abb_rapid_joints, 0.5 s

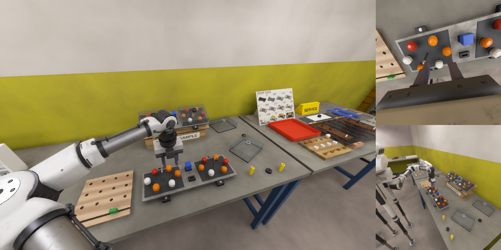R joints -52 100 79 119 -105 -95 -68, 646 -63 135, 0 0 -100, -1 -100 0, 42. Torso joints 618. Base. Camera 256 -26 582, 81 -25 -53, -29 -96 0
MoveAbsJ [-52.3,100.4,78.7,119.2,-104.6,-94.5,-68.1], vmax, fine, tool0;
g_MoveTo 42.5;
Set_torso [618.3];
Set_base [0.0,0.0,0.0];

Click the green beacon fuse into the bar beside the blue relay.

MoveAbsJ [-72.2,96.9,75.2,125.6,-104.4,-97.9,-54.9], vmax, fine, tool0;
Set_base [-0.1,-0.1,0.0];
